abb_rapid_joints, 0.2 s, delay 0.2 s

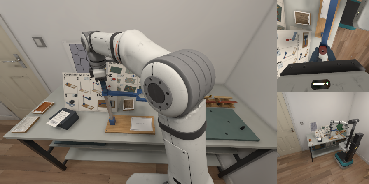R joints -42 15 80 0 85 115, 441 345 316, 0 0 -100, -95 -30 0, 27. Torso joints 367. Base. Head 2 38. Camera 10 153 632, 79 3 -62, 4 -100 0
MoveAbsJ [-42.2,15.2,79.8,0.1,84.9,114.6], vmax, fine, tool0;
g_MoveTo 27.0;
Set_torso [367.4];
Set_base [0.0,0.0,0.0];
Set_head [2.0,38.0];

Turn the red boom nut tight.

MoveAbsJ [-42.2,15.4,79.6,0.3,85.3,160.4], vmax, fine, tool0;
g_MoveTo 0.0;
Set_head [2.1,38.0];
